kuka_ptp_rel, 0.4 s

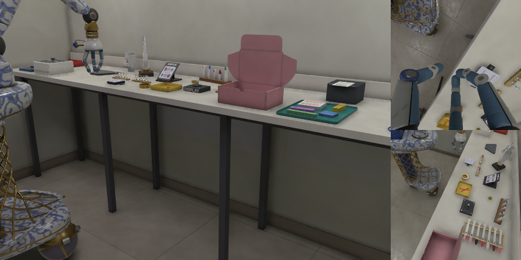R joints 35 25 -4 105 3 50 -16, 412 -274 890, 1 1 -100, 91 -41 0, 19, tips 0 -35 146, 8 4 147, -7 4 147. Torso joints 469. Base. Camera -1263 -1201 1153, 92 23 -30, 24 -97 -1

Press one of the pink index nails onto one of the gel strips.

GRIP(18.0)
SET_base({forward 37.0, left -30.1, turn_left -0.01})
